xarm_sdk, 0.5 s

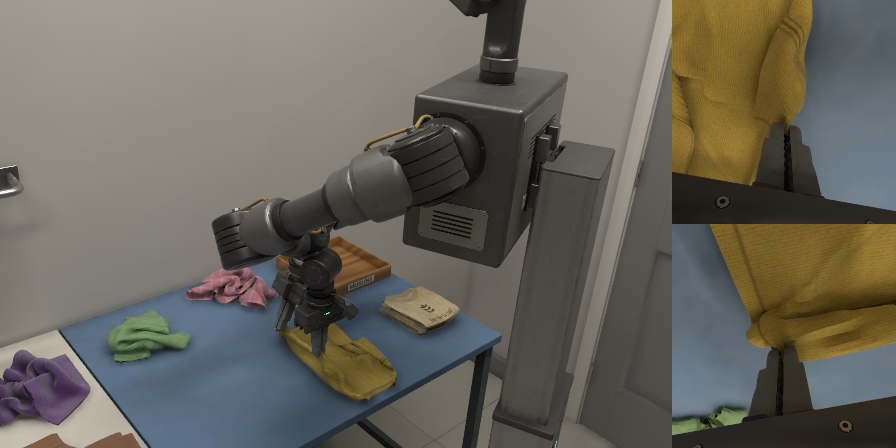R 498 -3 855, 16 40 -90, -93 37 0, 2. L 354 62 874, 0 0 -100, 37 93 0, 3. Base. Camera -244 1152 1755, 42 -81 -41, -88 -48 4
right.set_servo_cartesian([498.5, -2.9, 854.7, 179.8, 25.5, -111.6])
right.set_gripper_position(18)
left.set_servo_cartesian([353.6, 61.7, 874.5, 179.9, -0.2, 158.5])
left.set_gripper_position(25)
base.move(0.0, 0.0, 0.0)

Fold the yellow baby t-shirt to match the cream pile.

right.set_servo_cartesian([509.8, 25.8, 846.6, 179.8, 17.8, -111.5])
right.set_gripper_position(11)
left.set_servo_cartesian([365.3, 93.8, 863.1, 179.9, -0.2, 158.4])
left.set_gripper_position(8)
